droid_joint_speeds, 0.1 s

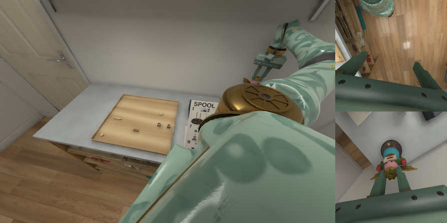R joints 94 121 -83 55 -132 117 162, 5 -799 267, 0 0 -100, 100 5 0, 25. L joints 136 61 -109 125 154 -115 99, 349 264 376, 0 0 -100, 0 100 0, 110. Torso joints 386. Base. Head -55 48. Camera 95 -64 601, 38 -55 -74, -82 -57 0

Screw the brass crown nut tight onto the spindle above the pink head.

[-0.03, -0.03, 0.00, -0.05, 0.00, 0.03, 0.00, 0.67, 0.00, 0.00, 0.00, 0.00, 0.00, 0.00, 0.00, 0.00, 0.000, 0.000, 0.000, 0.00, 0.00, 0.00]
